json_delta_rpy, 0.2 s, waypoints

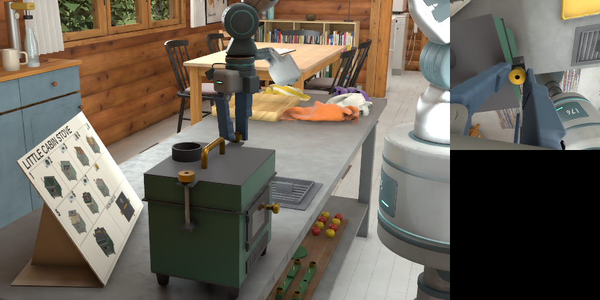R 514 72 259, 0 1 -100, -69 -72 0, 27. Base. Camera 479 1291 590, 5 -96 -29, -100 -5 0

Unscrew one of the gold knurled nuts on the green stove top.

{"arm": {"position": {"x": 5.3, "y": -3.7, "z": -0.5}, "rotation": {"roll": -0.6, "pitch": -0.3, "yaw": 29.0}, "grip": 0.00}, "base": {"forward": 0.1, "left": 0.0, "turn_left": 0.0}}
